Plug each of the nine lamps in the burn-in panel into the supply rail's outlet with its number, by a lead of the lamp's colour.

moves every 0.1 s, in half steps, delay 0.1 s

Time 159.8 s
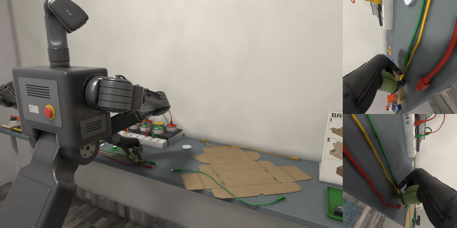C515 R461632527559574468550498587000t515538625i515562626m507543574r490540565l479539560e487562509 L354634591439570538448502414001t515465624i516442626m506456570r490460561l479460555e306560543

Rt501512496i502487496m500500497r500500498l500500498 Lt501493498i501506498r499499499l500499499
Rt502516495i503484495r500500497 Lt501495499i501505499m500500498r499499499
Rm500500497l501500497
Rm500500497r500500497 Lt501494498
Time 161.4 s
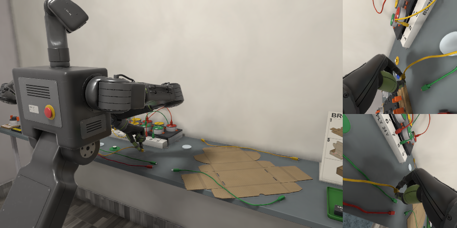C515 R464619534539590479550499587000t513540625i519560627m507545563r490542556l478541551e504551504 L374617593457586528456507411001t515465624i516442625m507455564r490457557l478459552e310559547

R542456538516500527500t506519493e566458447 L593454521494492472500
R545456538516500527500e563468441 L593456521494492472500
R545456538516500527500e557474439 L595456522494492472500
R543456537516500527500e549476441 L595456522492492471500
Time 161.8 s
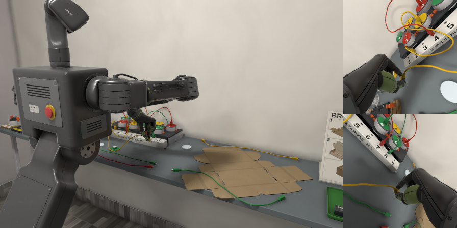C515 R473609543520597489550499587000t514540625i519560627m507545563r490543556l478542551e518543492 L396607599475594521463511408001t515465624i516442625m507455564r490457557l478459552e322565555

R543458537516500527500t507520493e543480442 L593456521492492471500
R544458539516500527500e537484445 L593456521494492472500e574500532
R544458539516500527500 L593456521494492472500
R543460537516500527500 L593456521494492472500
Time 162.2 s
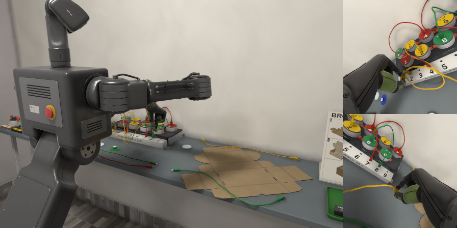C515 R481599553500600501550500587000t515540625i519560627m507545563r490543556l478542551e528540480 L418597604494599514471512405001t515465624i516442625m507455564r490457557l478459552e338568563

R537470535516500527500 L593458521494492472500
R533480535516500527500 L593458521492494471500t501492498i502509497
R525494535515500526500 L593458521492494471500r500500499
R518506532516500524500 L593460521495492471500t501490497i502510496
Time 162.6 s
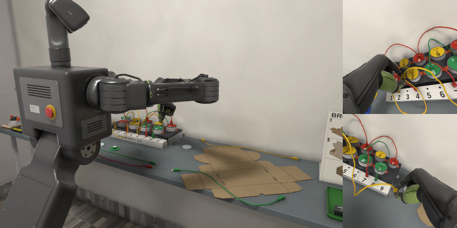C515 R489592562479597512550500587000t516539625i519560627m507545563r490543556l478542551e532542471 L440587608514599508479510403001t515465624i516442625m507455564r490457557l478459552e355568567

R510520532517500525500 L592468522493490470500t501488496i501512496m500500499l500499499
R503536530516502527500t506521492e500530493 L593480525491490469500t502486495i502513495r500499499e575488500
R494550529516502527500e496536500 L587508526492490467500t502484495i502514495e563500494
R489560529516500527500 L576542529493490465500t503483494i503516493
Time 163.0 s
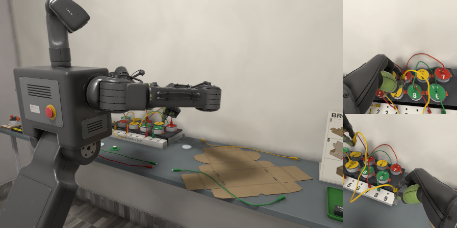C515 R491596570460589522550500587000t516539625i519560627m507545563r490543556l478542551e533548468 L462579614536593503488507401000t514464624i516443625m507455563r490457556l478458551e372567568

R486564526516500524500 L559574530492492467500
R486564526516500524500 L542592527493492470500t503484494
R489562521514500523500 L528596523495492473500
R490554515513502520500 L520588517495494478500
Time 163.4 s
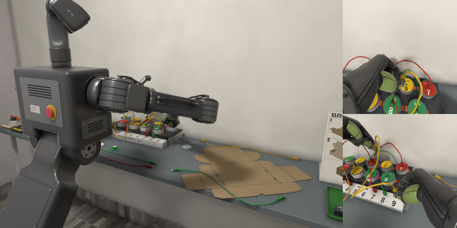C515 R488609576444576531549500587000t518539625i519560627m507545563r490543556l478542551e530560468 L477592620557582500496503400000t514464624i516443625m507455563r490457556l478458551e380575563

R495542508511502516500 L512568510496494483500
R496530502507500511500 L505548503499496487500
R498516499 L500526500t502486495i502513495
R498506499 Lt502491497i501508497
